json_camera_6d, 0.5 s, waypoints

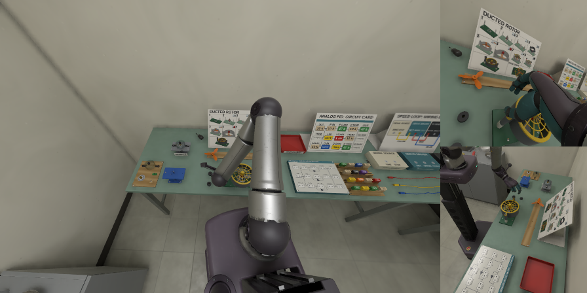R 26 114 899, -5 34 94, 46 -83 32, 38, tips 15 20 124, 24 73 125, 6 73 125, -10 40 66, -21 40 59. Base. Head -10 52. Camera 941, 0 -62 -79
{"arm": {"position": [0.026, 0.114, 0.899], "rotation": [-0.888, -0.445, 0.114, 0.457, -0.828, 0.324], "gripper": 0.038, "thumb": [0.015, 0.020, 0.124], "index": [0.024, 0.073, 0.125], "middle": [0.006, 0.073, 0.125], "ring": [-0.010, 0.040, 0.066], "little": [-0.021, 0.040, 0.059]}, "base": [0.000, 0.000, 0.000], "head": [-0.173, 0.907]}

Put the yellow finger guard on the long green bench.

{"arm": {"position": [0.138, 0.141, 0.891], "rotation": [-0.109, -0.993, 0.041, 0.993, -0.107, 0.057], "gripper": 0.038, "thumb": [0.015, 0.020, 0.124], "index": [0.024, 0.074, 0.125], "middle": [0.006, 0.073, 0.125], "ring": [-0.010, 0.040, 0.066], "little": [-0.021, 0.039, 0.060]}, "base": [0.000, 0.000, 0.000], "head": [-0.171, 0.905]}
